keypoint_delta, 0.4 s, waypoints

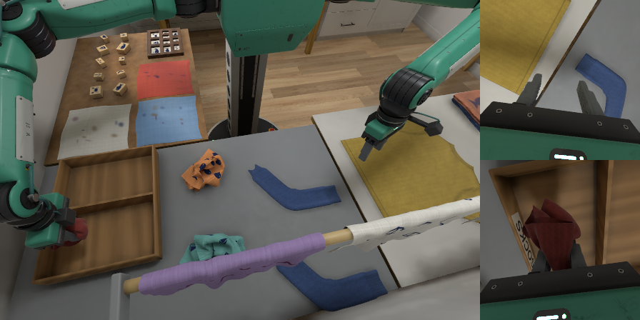R -411 604 148, 0 100 1, -24 -1 97, 26. L 402 537 369, 9 99 -14, -83 0 -56, 60. Base. Camera 719, 2 85 52, 100 -3 0

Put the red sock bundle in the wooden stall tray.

R490542497498500503500500494 L500500500
